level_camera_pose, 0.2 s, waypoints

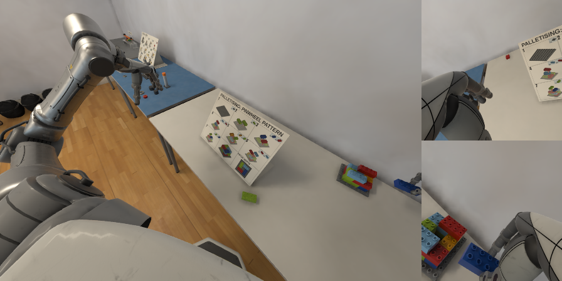R 774 525 228, 0 100 0, 61 0 79, 13, tips 15 30 134, 17 71 135, 7 48 68, -11 46 60. L -241 299 509, 0 100 0, -40 0 -91, 104, tips 9 10 133, 25 -112 135, 7 -113 135, -11 -113 131. Base. Camera 665, 0 75 67, 100 0 0
R693631307500600500561500579013t500500500i500500500m500500500r500500500 L440575377500600500460500409104t500500500i500500500m500500500r500500500 B500500500

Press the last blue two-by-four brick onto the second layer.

R690631312500600500579500561000t506538484i505464483r500498502 B500501500
